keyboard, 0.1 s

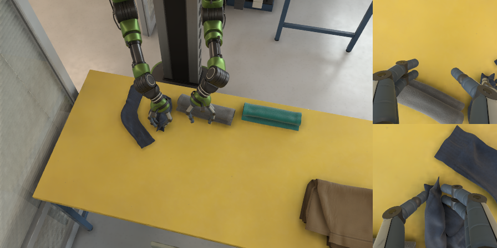R -175 1498 808, -8 94 -34, -97 0 23, 21, tips 0 -20 145, 12 19 146, -12 18 146. L 20 1404 776, 1 93 -37, -100 0 -3, 60, tips 0 39 146, 12 -38 147, -12 -38 147. Base. Camera 2328, -3 88 47, 100 3 0

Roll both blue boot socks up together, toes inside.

R> x7 thumb 0 1 0 index 0 -1 0 middle 0 -1 0
